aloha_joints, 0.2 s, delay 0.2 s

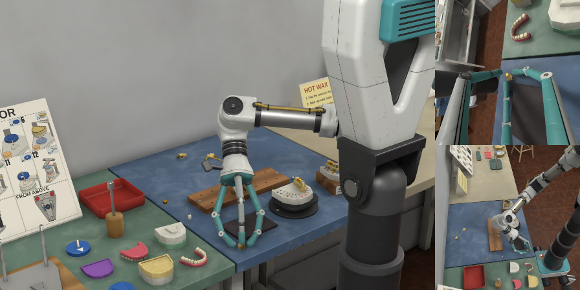R joints 29 15 -53 88 79 -99 87, 315 69 15, -63 38 -67, 57 -35 -74, 26, tips 0 -20 200, 17 7 199, -18 7 199. Torso joints 515. Base. Camera -753 878 869, 74 -52 -42, -58 -82 -1
[0.501, 0.262, -0.930, 1.533, 1.383, -1.734, 1.523, 0.15, 0.000, -0.020, 0.200, 0.017, 0.007, 0.199, -0.018, 0.007, 0.199, 0.515, 0.000, 0.000, 0.000]

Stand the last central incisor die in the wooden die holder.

[0.501, 0.264, -0.933, 1.525, 1.385, -1.728, 1.515, 0.14, 0.000, -0.017, 0.200, 0.015, 0.010, 0.200, -0.015, 0.010, 0.200, 0.515, 0.000, 0.000, 0.000]
